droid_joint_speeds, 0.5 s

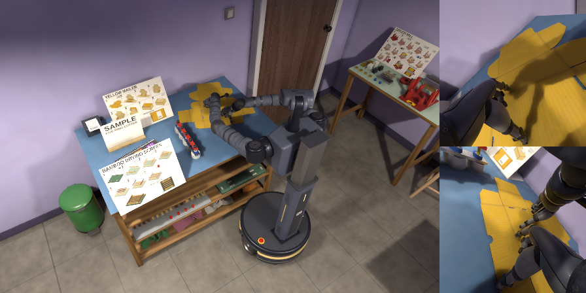R joints 78 11 -86 79 51 -63 50, 614 70 832, 0 0 -100, 91 42 0, 72, tips 14 -11 123, 15 108 123, 6 44 75, -10 40 67, -21 39 60. L joints 79 11 -80 42 59 -55 32, 770 101 832, 0 0 -100, -100 9 0, 72, tips 13 11 123, 14 -107 123, 6 -43 74, -10 -40 66, -21 -39 59. Torso joints 602. Base. Camera -803 984 2397, 58 -35 -74, -52 -85 0

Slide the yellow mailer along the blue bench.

[-0.04, 0.35, -0.02, 0.59, -0.05, -0.05, 0.06, 0.27, 0.003, 0.000, 0.001, 0.002, -0.003, 0.002, 0.000, 0.000, 0.000, 0.000, 0.000, 0.000, 0.000, 0.000, 0.000, -0.01, 0.25, -0.15, 0.81, -0.31, -0.31, 0.79, 0.25, 0.003, 0.001, 0.000, 0.002, 0.003, -0.001, 0.000, 0.000, 0.000, 0.000, 0.000, 0.000, 0.000, 0.000, 0.000, -0.002, 0.000, 0.000, 0.000]
